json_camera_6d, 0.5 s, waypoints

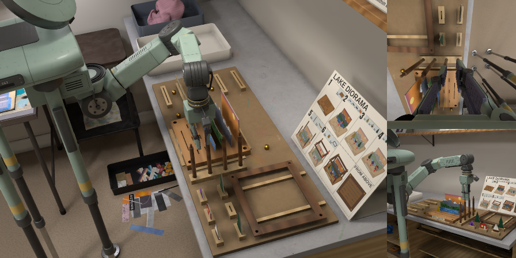R 27 34 1403, 8 77 64, -96 23 -15, 20. Base. Camera 1126, -9 -77 -63
{"arm": {"position": [0.027, 0.034, 1.403], "rotation": [0.260, 0.601, -0.756, -0.962, 0.228, -0.149], "gripper": 0.020}, "base": [0.000, 0.000, 0.000]}

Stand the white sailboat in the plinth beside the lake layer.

{"arm": {"position": [0.056, 0.196, 1.295], "rotation": [0.258, 0.597, -0.759, -0.962, 0.230, -0.147], "gripper": 0.020}, "base": [0.000, 0.000, 0.000]}
